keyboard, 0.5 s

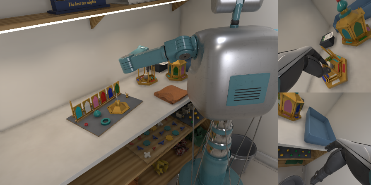R 663 591 1333, 0 100 0, -8 0 100, 96, tips 15 -12 123, 21 106 124, 4 106 125. L 33 608 1408, 2 100 7, -14 7 -99, 0, tips 16 -36 124, 17 -55 125, 6 -45 63. Base. Camera 733, -3 50 87, 100 6 0

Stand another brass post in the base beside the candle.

L> r2
